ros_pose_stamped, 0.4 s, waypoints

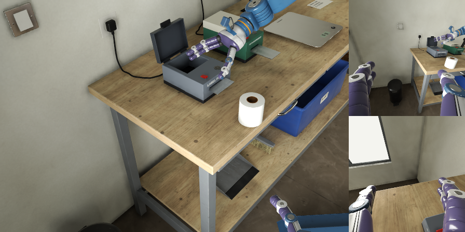R 634 -236 1110, 75 50 -44, 56 -83 2, 126, tips 0 -75 146, 12 74 147, -12 74 147. L 605 324 1128, 57 -80 -18, -82 -57 -4, 126, tips 0 75 145, 12 -74 147, -12 -74 147. Camera 701 655 1680, 4 -75 -66, -100 1 -7
right_pose: {position: {x: 0.6343, y: -0.2363, z: 1.1095}, orientation: {x: -0.808, y: -0.253, z: -0.510, w: 0.150}}
right_gripper: {position: 0.1261}
right_thumb: {thumb_x: 0.0000, thumb_y: -0.0749, thumb_z: 0.1456}
right_index: {index_x: 0.0115, index_y: 0.0737, index_z: 0.1467}
right_middle: {middle_x: -0.0115, middle_y: 0.0737, middle_z: 0.1467}
left_pose: {position: {x: 0.6047, y: 0.3237, z: 1.1281}, orientation: {x: 0.676, y: -0.366, z: 0.574, w: 0.282}}
left_gripper: {position: 0.1261}
left_thumb: {thumb_x: 0.0000, thumb_y: 0.0751, thumb_z: 0.1455}
left_index: {index_x: 0.0115, index_y: -0.0741, index_z: 0.1465}
left_middle: {middle_x: -0.0115, middle_y: -0.0741, middle_z: 0.1465}

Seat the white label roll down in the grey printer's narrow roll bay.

right_pose: {position: {x: 0.5728, y: -0.2478, z: 1.0478}, orientation: {x: -0.745, y: -0.417, z: -0.463, w: 0.239}}
right_index: {index_x: 0.0115, index_y: 0.0736, index_z: 0.1468}
right_middle: {middle_x: -0.0115, middle_y: 0.0736, middle_z: 0.1468}
left_pose: {position: {x: 0.6050, y: 0.3232, z: 1.1280}, orientation: {x: 0.676, y: -0.366, z: 0.574, w: 0.281}}
